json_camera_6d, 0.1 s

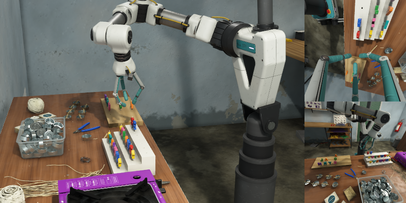R -95 0 1563, 6 78 62, -99 -6 16, 29, tips 0 -21 199, 18 10 199, -18 11 199. Base. Camera 647, 0 -95 -31
{"arm": {"position": [-0.095, 0.000, 1.563], "rotation": [-0.162, 0.623, -0.765, -0.985, -0.059, 0.161], "gripper": 0.029, "thumb": [0.000, -0.021, 0.199], "index": [0.018, 0.010, 0.199], "middle": [-0.018, 0.011, 0.199]}, "base": [0.000, 0.000, 0.000]}

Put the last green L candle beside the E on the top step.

{"arm": {"position": [-0.109, -0.020, 1.624], "rotation": [-0.474, 0.593, -0.651, -0.863, -0.165, 0.478], "gripper": 0.029, "thumb": [0.000, -0.021, 0.199], "index": [0.018, 0.010, 0.199], "middle": [-0.018, 0.011, 0.199]}, "base": [0.000, 0.000, 0.000]}
